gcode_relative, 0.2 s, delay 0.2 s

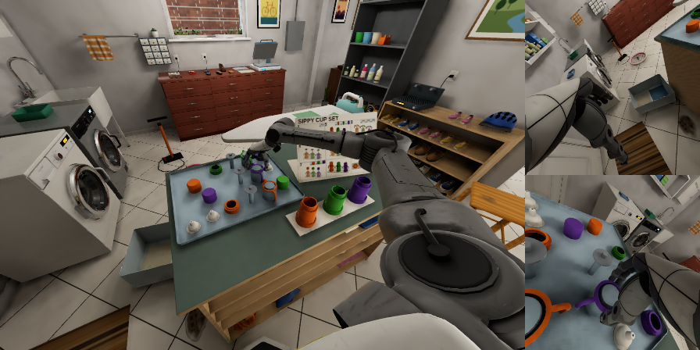R 726 -312 71, 0 0 -100, 68 74 0, 62, tips 12 10 134, 25 88 136, 7 88 135, -11 43 71. L 425 524 250, 0 0 -100, -100 0 0, 104, tips 9 10 133, 25 -112 135, 6 -113 135, -11 -113 131. Base. Head -27 40. Camera 130 -38 580, 68 -35 -65, -45 -89 0

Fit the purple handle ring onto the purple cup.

T1 G91 G1 X-3.4 Y-4.5 Z45.9 A-0.1 B0.0 C-1.5 S44.1
T1 M100 (thumb) 0.4 2.0 -0.3
T1 M100 (index) -0.5 -3.8 0.0
T1 M100 (middle) 0.1 -3.0 -0.2
T1 M100 (ring) 0.0 0.0 -2.4
